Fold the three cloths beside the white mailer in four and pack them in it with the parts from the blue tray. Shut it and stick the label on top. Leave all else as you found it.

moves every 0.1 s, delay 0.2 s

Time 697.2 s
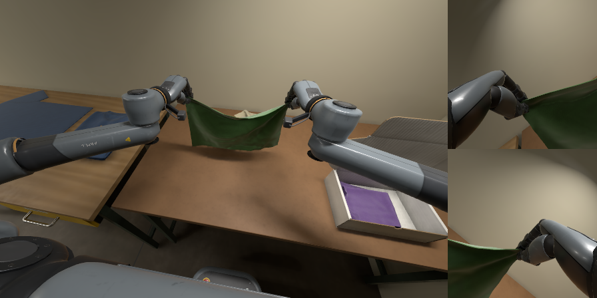C549 R555577370500579561499439579000t516542624i524553626m506549626r487547621e621562260 L466577383517579559478562424000t516463624i524448625m506450626r487452621e381556281 E509549

hold
R500500500
hold
hold
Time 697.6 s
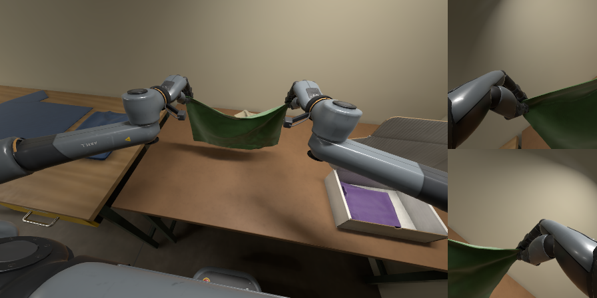C549 R555577370500579561499439579000t516542624i524553626m506549626r487547621e621562260 L466577383517579559478562424000t516463624i524448625m506450626r487452621e381556281 E509549

hold
hold
hold
hold
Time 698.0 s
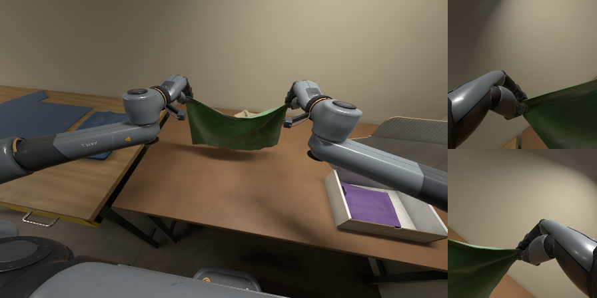C549 R555577371500579561499439579000t516542624i524553626m506549626r487547621e621563260 L466577383517579559478562424000t516463624i524448625m506450626r487452621e381556281 E509549

hold
hold
hold
hold
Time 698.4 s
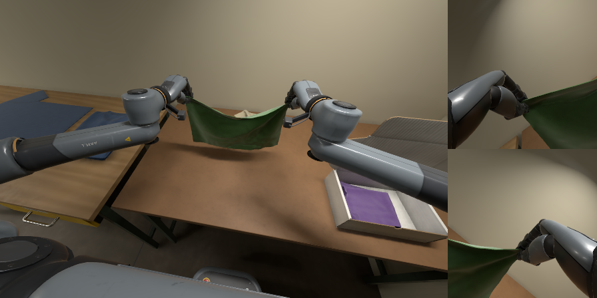C549 R555577371500579561499439579000t516542624i524553626m506549626r487547621e621563260 L466577383517579559478562424000t516463624i524448625m506450626r487452621e381556281 E509549

hold
hold
hold
hold
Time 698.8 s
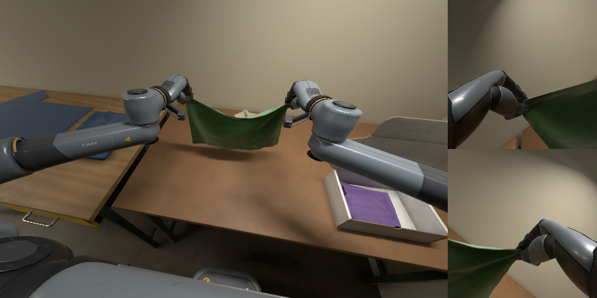C549 R555577371500579561499439579000t516542624i524553626m506549626r487547621e621563260 L466577383517579559478562424000t516463624i524448625m506450626r487452621e381556281 E509549

hold
hold
hold
hold
hold
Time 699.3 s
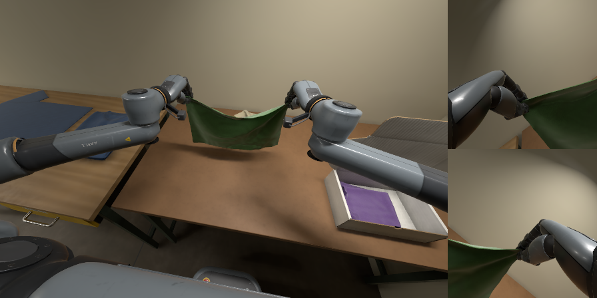C549 R555577371500579561499439579000t516542624i524553626m506549626r487547621e621563260 L466577383517579559478562424000t516463624i524448625m506450626r487452621e381556281 E509549

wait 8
R502505502499501500500 L499505502498499500500
R504510505497502500500 L497510505497499501500
R506516506495503501500 L496516507495498501500
R506520506494503501500 L496521507494497502500
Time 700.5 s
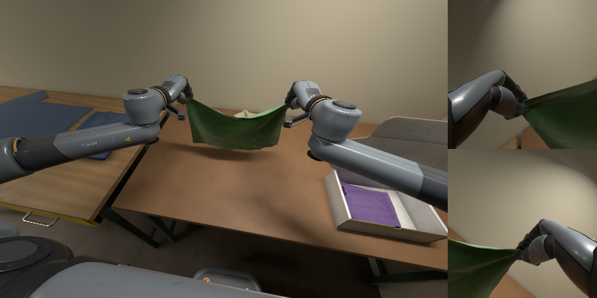C549 R555579371501580560500440580000t516542624i524553626m506549626r487547621e621563261 L466578384516580558479560423000t516463624i524448625m506450626r487452621e382557282 E509549

R504522503495503500500 L497522504495497502500
R502522499496502500500 L498521499496498501500
R500522493e501504496 L498521493
R498521487e502505492 L498520488
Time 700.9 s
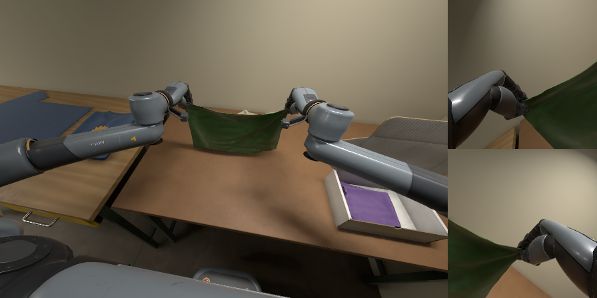C549 R557587373502584554504446584000t516542624i524553626m506549626r487547621e620566262 L464587385512584552480554418000t516463624i524448625m506450626r487452621e383560283 E509549

R498519484 L498520484
R498519483 L498519482
R497518483499500500500 L497517482
R497517482 L497516482499500500500e495498490
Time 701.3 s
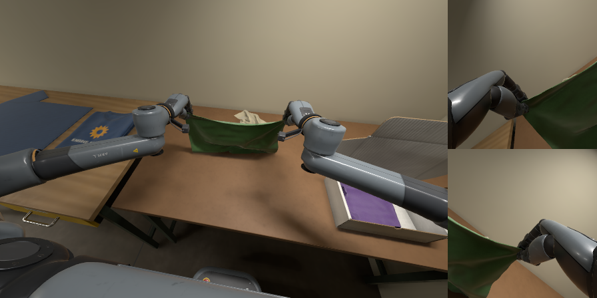C549 R557597366502585553504447585000t516542624i524553626m506549626r487547621e621569258 L463597379512585552481553417000t516463624i524448625m506450626r487452621e382563279 E509549

R497515482499500500500 L497515481
R498514481 L497514481498500500500
R497514480498500500500 L497514480
R497514479 L497513479499500501500
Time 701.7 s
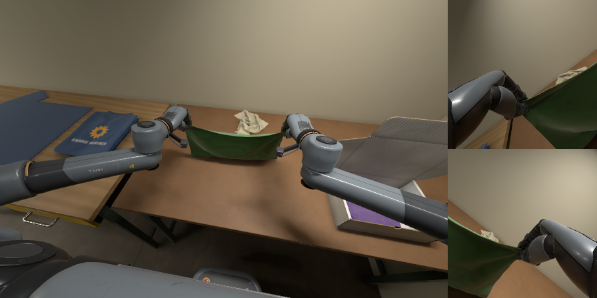C549 R555604358502585552504448585000t516542624i524553626m506549626r487547621e622571253 L462604371512586550481552417000t516463624i524448625m506450626r487452621e379563274 E509549

R497514479e503500489 L497513479499500501500
R497514480498500500500 L497513480498500500500
R497513480496500500500 L497513480496500501500
R497513481494500500500 L497513481495500501500
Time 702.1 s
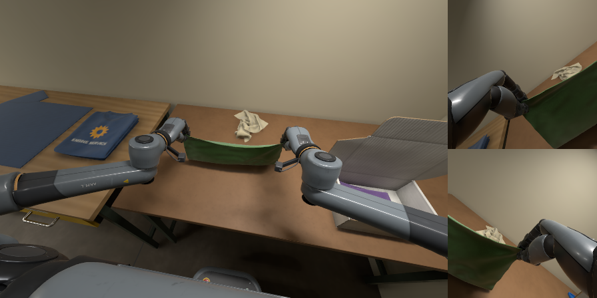C549 R554610349502586550504450586000t516542624i524553626m506549626r487547621e623572248 L461610362511587549481550416000t516463624i524448625m506450626r487452621e377562269 E509549

R497514481493500501500 L498513481494500501500
R497514481493500501500 L497513481493500502500
R498513481493500500500 L497513480493500502500
R498512481493500500500 L497513480493500502500
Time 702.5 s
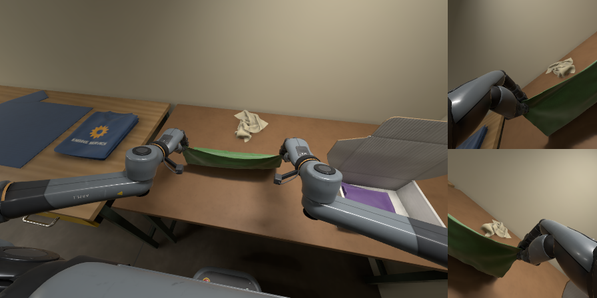C549 R553615342502590543505457590000t516542624i524553626m506550626r487547621e624572245 L460615355510590543480544412000t516463624i524448625m506450626r487452621e376559266 E509549

R498510484495500500500 L498510484494500501500e499490499
R498507489496500500500 L499507489496500501500
R499504495 L499504495498500501500
hold
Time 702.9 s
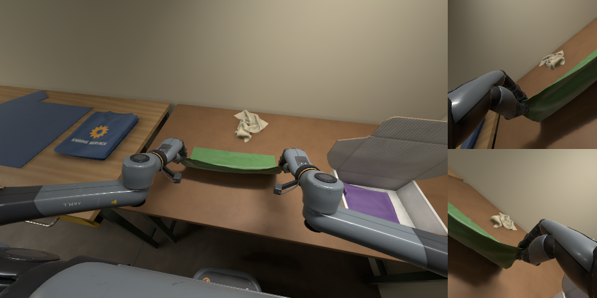C549 R552620334502593536505464593000t516542624i524553626m506550626r487547621e624572243 L459620347508594534479535409000t516463624i524448625m506450626r487452621e375556266 E509549

hold
R500500500
hold
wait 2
R501501505497500501500 L501501505497500500500
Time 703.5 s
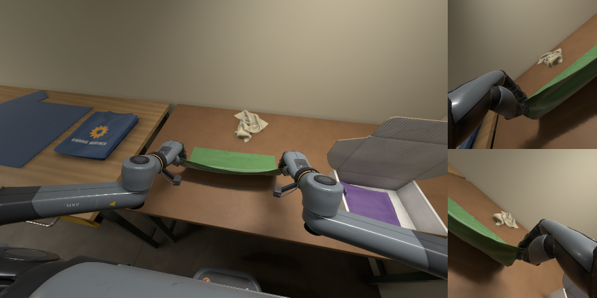C549 R552621333502594534505466594000t516542624i524553626m506550626r487547621e624572243 L459621346507594533479534408000t516463624i524448625m506450626r487452621e375556265 E509549

R501502510494500501500 L502503510494500501500
R502504516491500500500 L503505516492500502500
R503506520489500500500e496496522 L503507520489500503500
R503507522488500501500e495495524 L504507522488501503500
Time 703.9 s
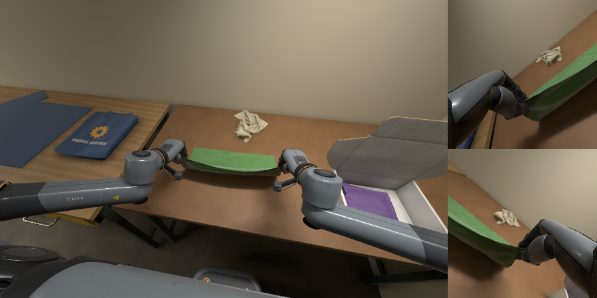C549 R552622337501596527505473596000t516542624i524553626m506550626r487547621e623571247 L459622350506596526479527406000t516463624i524448625m506450626r487452621e377558269 E509549

R503508522488500501500e494497523 L504508521488501502500
R503508521488500501500e493498523 L503508520488500503500
R502508520488500501500 L503509520489500503500
R503509520489500501500 L504510520489500503500
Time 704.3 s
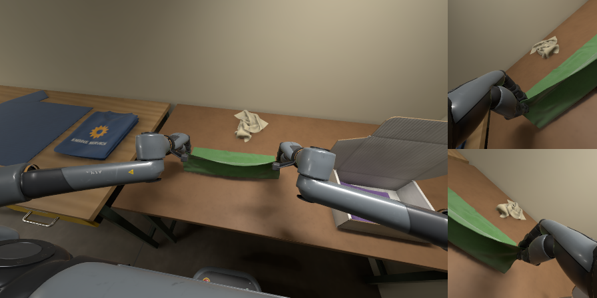C549 R554626346500600509505491599000t516542624i524554626m506550626r487547621e621570257 L461626359502600508478509403000t516463624i524448625m506450626r487452621e381561279 E509549

R503510520489500501500 L503511520488500503500
R503512520488500500500 L503511519488500503500
R502512519488500500500 L503512519489500503500
R502512519489500501500 L503513519490500503500
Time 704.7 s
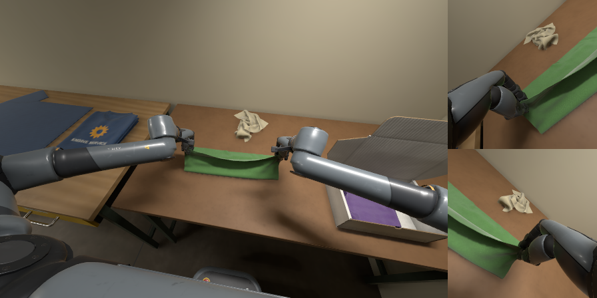C549 R555631355499599488505512599000t516542624i524554626m506550626r487547621e616570267 L462631368498599488478488403000t516463624i524448625m506450626r487452621e388565290 E509549

R502513518490500501500 L503513518490500503500
R503514518490500500500 L503513517489500502500
R503515517489500500500 L503514517489500502500
R502515517489501501500 L503516517490500503500
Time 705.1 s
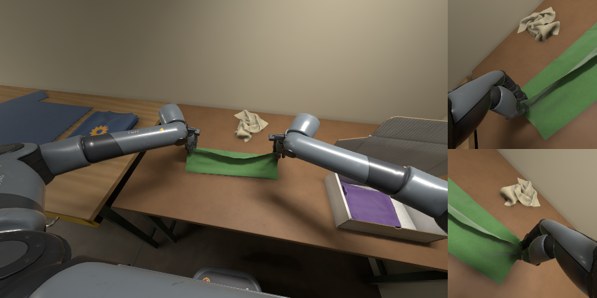C549 R556637362498596472505528596000t516543624i524554626m506550626r487547621e609571277 L463637375495596472478471407000t516463624i524448625m506450626r487452621e397568299 E509549

R502516517489501501500 L502517516490500503500
R502516516490500500500 L502516515490500503500
R502516514490500500500 L502515514491500503500
R502514511492500500500 L502513511492500502500
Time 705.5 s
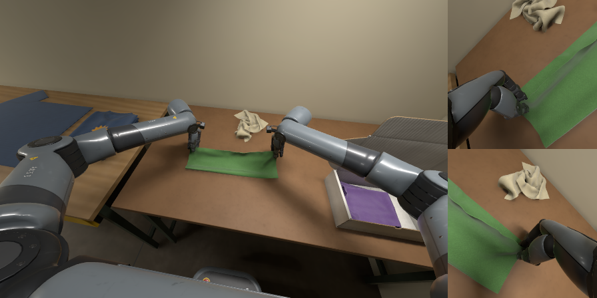C549 R557643368497591458505542591000t516543624i524554626m506550626r487547621e599573286 L464643381491591459480458412000t516463624i524448625m506450626r487452621e409571307 E509549

R501510508495500500500 L502510508494500501500
R500505503498500500500 L501505504
R500500500
hold
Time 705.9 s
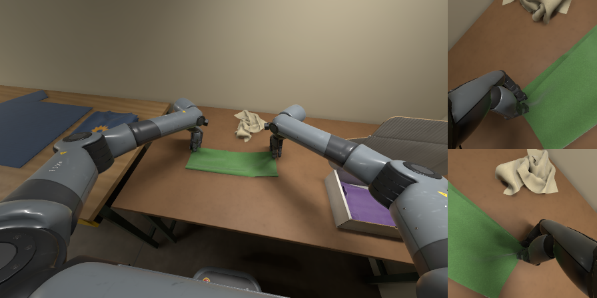C549 R557648371497586450505550586000t516543624i524554626m506550626r487547621e590574291 L464648384490586450480449416000t516462624i524448625m506450626r487452621e419573311 E509549

hold
hold
R500501500 L500500504501500501500
R500502499 L501500508502500500500
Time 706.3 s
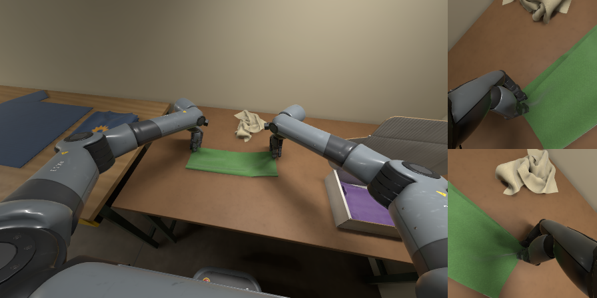C549 R557647371497587450505550587000t516543624i524554626m506550626r487547621e591574291 L464647384489587451480450416000t516462624i524448625m506450626r487452621e418573311 E509549

R500502499500499500500 L501500510503500500500
R500502499 L501501509503500500500
R500501499
hold
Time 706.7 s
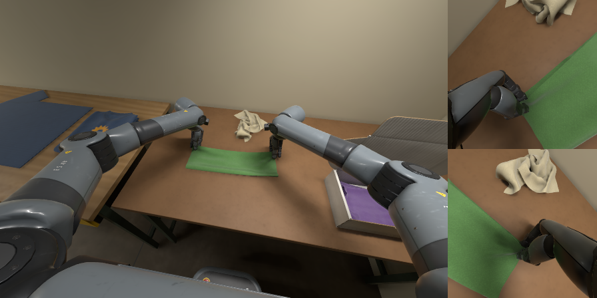C549 R557648371497587450504550587000t516543624i524554626m506550626r487547621e591574291 L465648388489588454481453414000t516462624i524448625m506450626r487452621e421573312 E509549

L499500500
hold
hold
Rt503519492
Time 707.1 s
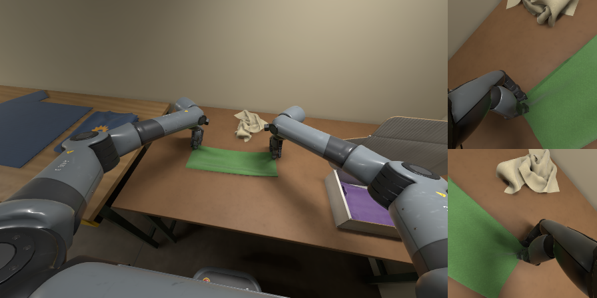C549 R557648371497587450504550587000t516543624i524554626m506550626r487547621e591574291 L465648388489588454480453414000t516462624i524448625m506450626r487452621e421574312 E509549

Rt502511495i499491496m500498496r500505501 Lt502486495i499508497m500502497r500496500
Rt501496499i500503499m500510500r499514501 Lt501500498i500495499m500491499r499487501
Rt501486500i501511499m500513499r499516500 L500500500t501509499i501487500m500488499r499484500
R499499499t501483501i501511499m500512500r499510500 Lt501511500i501486500m500488499r499490500
Ri501509499m500509499r499507500 Li501490500m500491500r499492500
R500500500500501499500t500495500m500504499 Lm500496500
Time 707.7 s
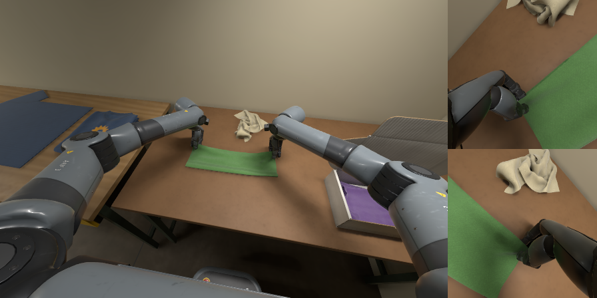C549 R557648371497587450504550587009t517535623i525561625m506560625r486561621e591574291 L465648388489588454481453414010t517466623i525440625m506440625r486439621e421574312 E509549

Ri500501500m500502500 Lt500501500r500497500
R500500500500500500500
hold
R500499500
